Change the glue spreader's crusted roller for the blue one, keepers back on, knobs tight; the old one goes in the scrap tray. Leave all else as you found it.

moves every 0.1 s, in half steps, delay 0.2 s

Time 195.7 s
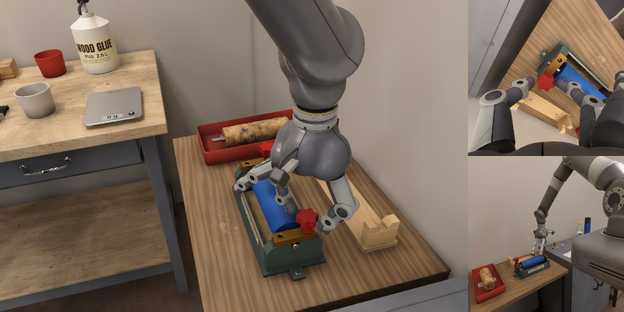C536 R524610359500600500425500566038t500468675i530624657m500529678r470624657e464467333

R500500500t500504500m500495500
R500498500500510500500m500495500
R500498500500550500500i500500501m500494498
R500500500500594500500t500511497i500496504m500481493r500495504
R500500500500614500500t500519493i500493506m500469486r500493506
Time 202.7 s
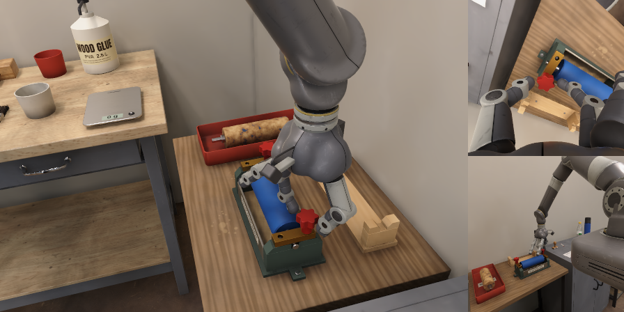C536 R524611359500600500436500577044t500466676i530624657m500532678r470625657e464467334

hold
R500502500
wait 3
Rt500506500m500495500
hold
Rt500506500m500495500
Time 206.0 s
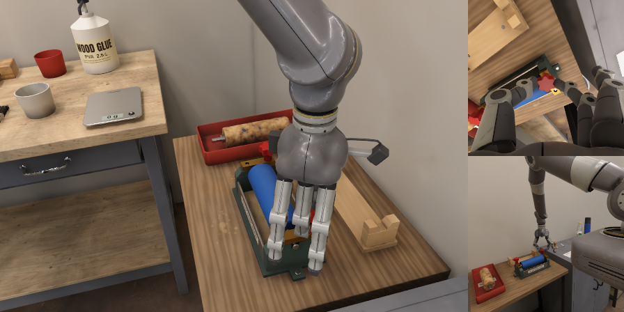C536 R524611359500600500444500417027t500474676i530594677m500525677r470594676e456476387

R498498499500614500500
R498498499500606500500
R500498500500566500500
R500498500500522500500
R498498499500504500500
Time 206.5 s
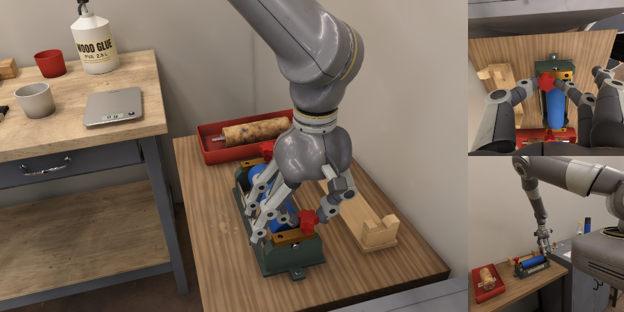C536 R524611359500600500400500497027t500474676i530594677m500525677r470594676e453485398

hold
hold
hold
hold
Rt500513495m500481493
Rt500501500m500498500
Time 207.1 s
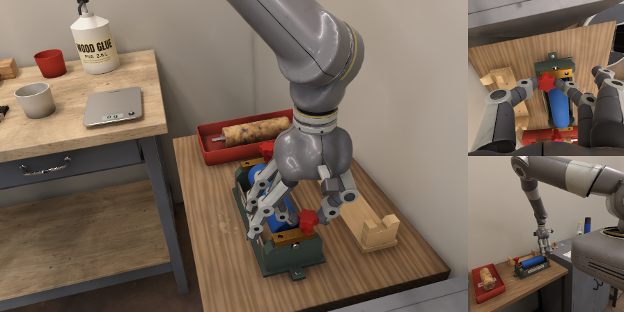C536 R524611359500600500400500499028t500474676i530594677m500525678r470594676e453485398

R500498500500498500500t500499500m500501500
R500498500500490500500t500498500m500502500
R500500500500452500500t500497500m500503500
R498500499500408500500t500493500i500507497m500506500r500507497
R500500500500390500500i500517491m500505500r500515492
R501500498500388500500i500517490r500522488
R500500500500386500500i500516489r500519488
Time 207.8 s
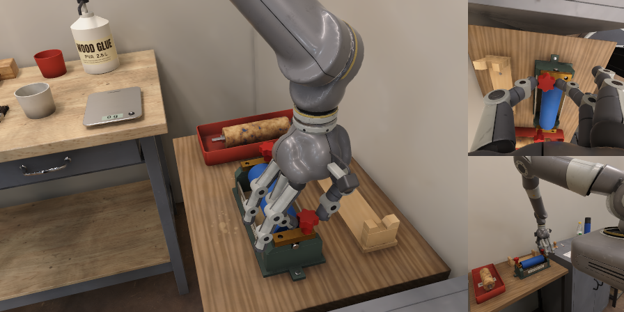C536 R524611359500600500412500453039t500468676i530598675m500530678r470598674e455479391

R500498500500386500500i500514489r500515489
R500498500500388500500i500512491
R500498500500388500500i500508494r500506495
R500500500500388500500i500504497
R500500500502388501500
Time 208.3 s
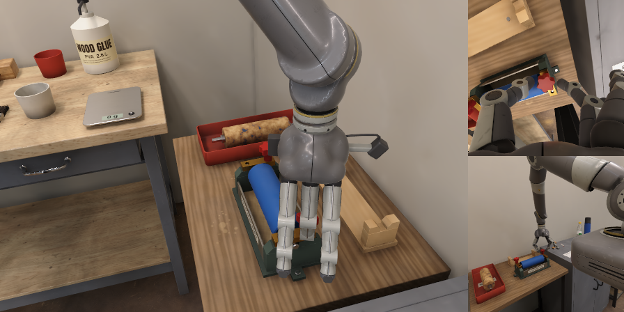C536 R524611359500600500502500400044t500465676i530623659m500532678r470622659e458471378

R498500499502388501500
R500498500500388500500
R500500500500388500500
R500500500500390500500
R498500499500390500500
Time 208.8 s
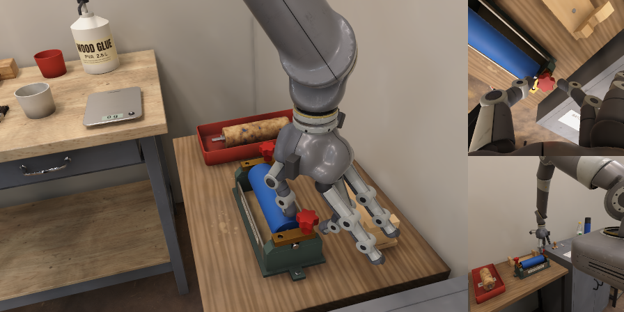C536 R524611359500600500590500456044t500465676i530625657m500532678r470625657e460467364

R498500499500388500500
R500498500500388500500
R500500500499388502500
R500500500499388502500
R500500500500388500500
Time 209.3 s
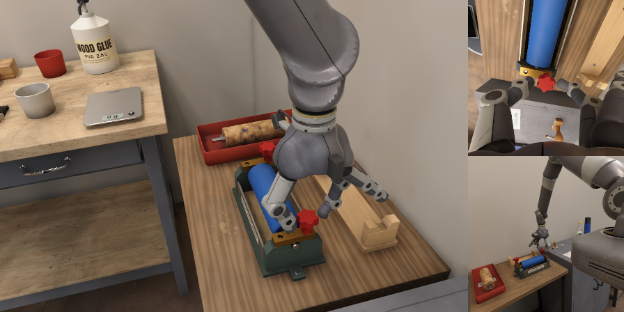C536 R524611359501600500581500559044t500465676i530625657m500532678r470625657e462465351

R501500498500388500500
R499500497500390500500
R500500500502388501500e506506462
R500500500500396500500
R500500500500438500500
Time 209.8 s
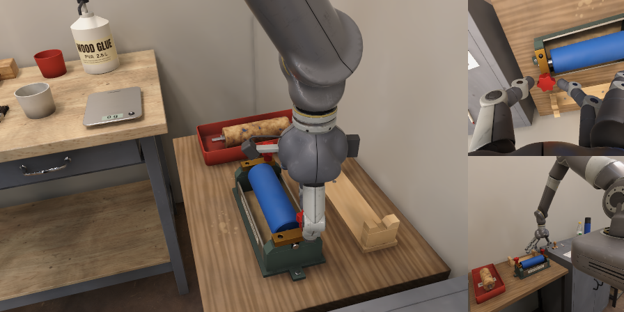C536 R524611359501600500486500599044t500465676i530625657m500532678r470625657e464466339

R499500502500480500500
hold
hold
Rt500505500m500496500
Rt500506500m500495500
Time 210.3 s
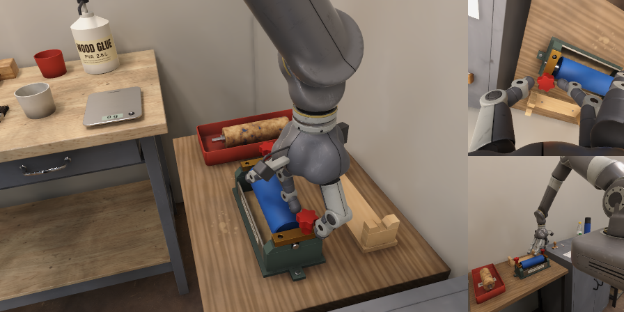C536 R524611359501600500449500586044t500465676i530625657m500532678r470625657e464467336

hold
R500500500500502500500t500506500m500495500
Rt500506500m500495500
R500500500500508500500t500506500m500495500
R500500500500546500500t500506498m500492498r500499501
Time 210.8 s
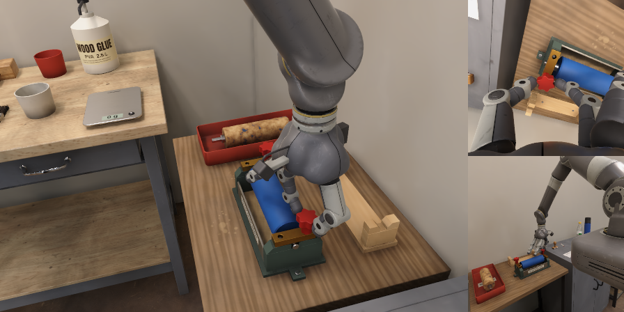C536 R524611359501600500450500586032t500471676i530625657m500527678r470625657e464467336

R500500500500588500500t500516494i500496503m500476491r500495504
R499500502500606500500t500525489i500493506m500462482r500493506
R500500500500606500500t500528488i500492506m500459479r500493506
R500498500502606501500t500529487i500492506m500458479r500492506
R500498500500608500500i500492506r500492506
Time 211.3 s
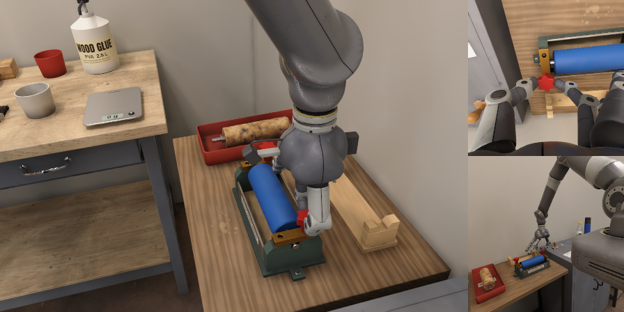C536 R524611359500600500513500599027t500474676i530620661m500525678r470620661e463466345

R499498502500608500500i500492505r500492506
R499498502500606500500t500528488i500492505r500492505
R500498500500606500500i500492505r500492505
R500498500500608500500i500492505
R500498500500608500500i500492505r500494503
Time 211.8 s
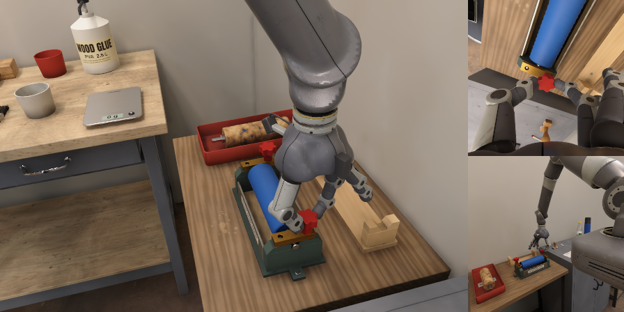C536 R524611359500600500592500539027t500475676i530607670m500525678r470608670e462465356

R502498501500606500500
R502498501500606500500i500496502r500495502
R500498500500606500500r500495502
R500498500500606500500r500495502
R500498500500608500500i500498500r500496502
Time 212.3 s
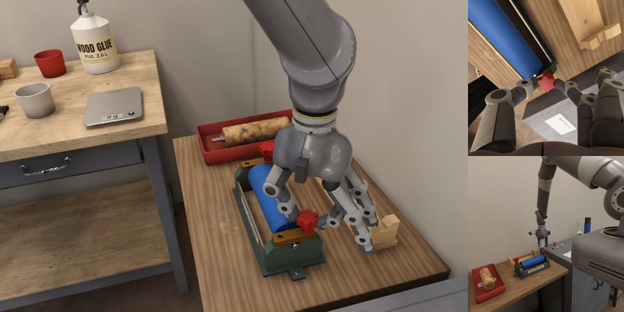C536 R524612359500600500580500440027t500474676i530598675m500524678r470599674e460468368

R501498498500608500500
R501498498500606500500i500498501
R501498498500606500500
R501498498500606500500
R501498498500606500500
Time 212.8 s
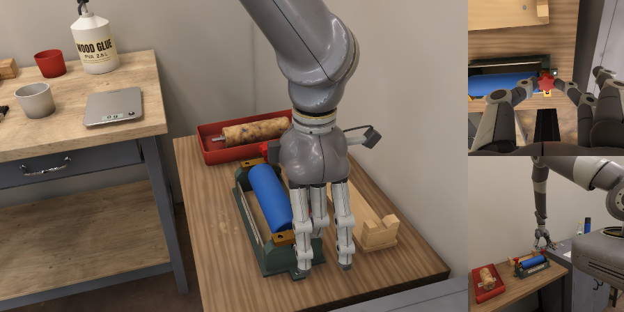C536 R524612359500600500490500401027t500474676i530596676m500524678r470595676e457473382

R501498498500604500500
R501498498500588500500
R499496497500570500500
R499496497500562500500
R498496499500562500500
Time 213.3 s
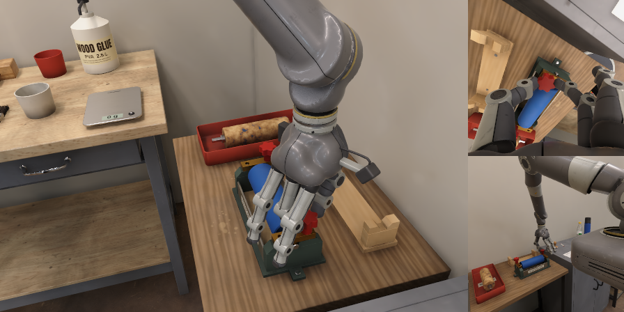C536 R524612359500600500414500448027t500474676i530595676m500525678r470595676e455480393

R498496499501562498500
R498496499501562498500
R498496499500564500500
R498496499500562500500
R498496499500546500500
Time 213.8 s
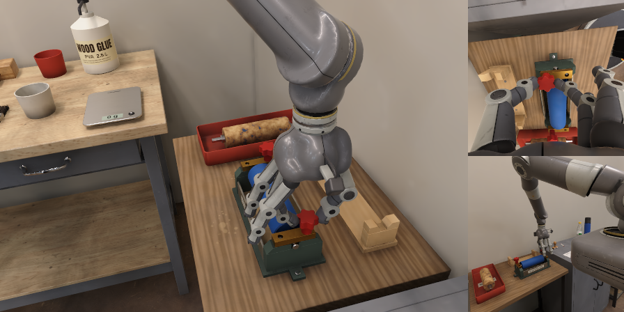C536 R524612359500600500400500504027t500474676i530595677m500525678r470595676e453486399

R498496499500532500500
R498498499500490500500
hold
hold
hold
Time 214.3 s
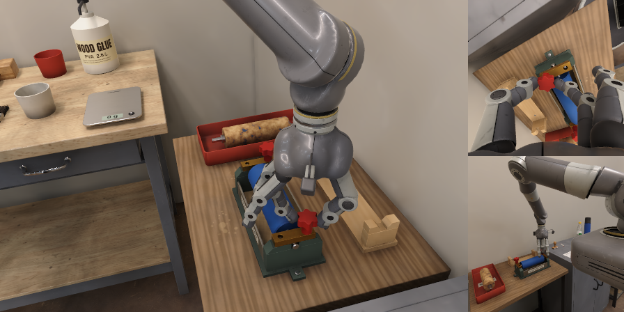C536 R524612359500600500402500521027t500474676i530595677m500524678r470595676e453488400

hold
Rt500516494m500475490
Rt500502500m500497500
Rt500499500m500501500
Rt500498500m500502500
Rt500497499m500503499
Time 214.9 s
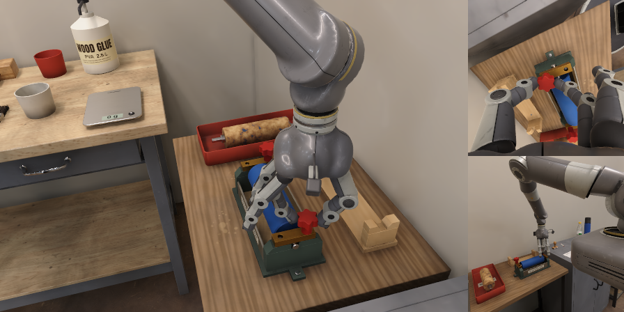C536 R524611359500600500403500522029t500473676i530595677m500526678r470595676e453488400

R500498500t500493499i500507497m500507499r500507497
R500480500t500483499i500517491m500515500r500517491
R500458500t500478500i500521487m500521501r500523486
R494432499t500477500i500518488m500522500r500520486
R484414496i500513489m500515500r500513490
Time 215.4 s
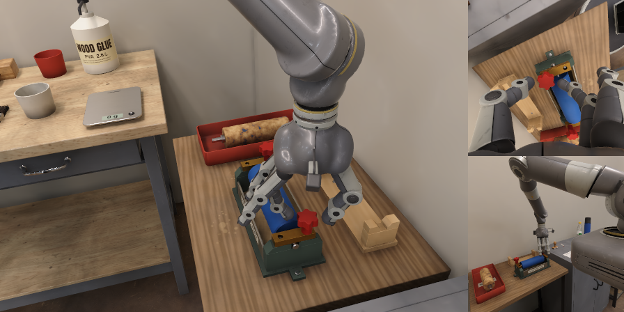C536 R524607359500600500403500522059t500458676i530610669m500540678r470610669e451485400

R471414490i500509493r500508494
R460424486
R463444488i500503497r500502498
R473464491i500501499m500501500
R486484497r500503497
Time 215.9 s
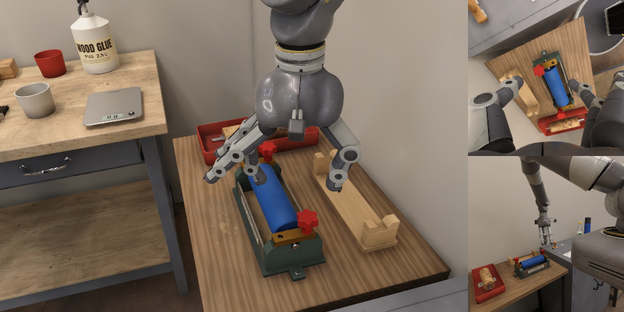C536 R516586357501600500403501522089t500443676i530624658m500555678r470622659e440469399

hold
hold
hold
Rr500504496
hold
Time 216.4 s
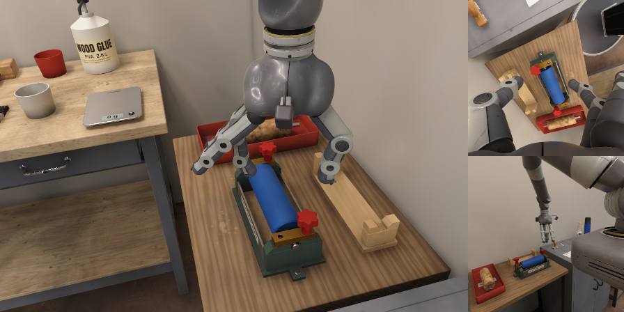C536 R514584356500600500403500522089t500443676i530625657m500555678r470622660e439468399

hold
Rr500503497
hold
hold
hold
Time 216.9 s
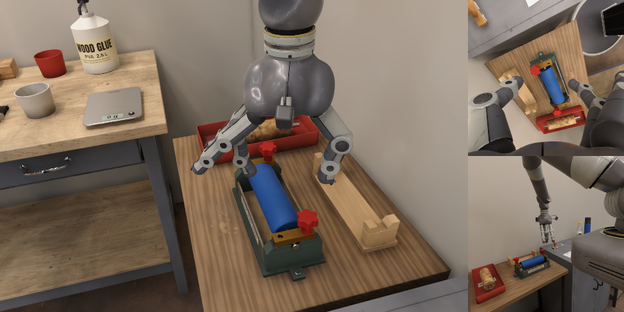C536 R514584356500600500403500522089t500443676i530625657m500555678r470621660e439468399

Rr500503497
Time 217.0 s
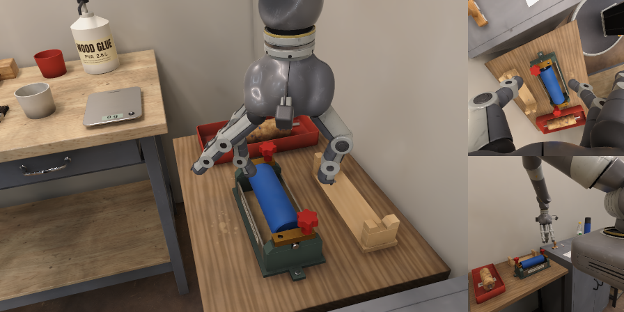C536 R514584356500600500403500522089t500443676i530625657m500555678r470621660e439468399

hold
hold
Rr500503497
hold
hold
Rr500503497
hold
Rr500503497
Rr500503497
hold
hold
hold
Rr500506495
hold
hold
Rr500505496
Rr500505496
Rr500505496
Rr500504496
done
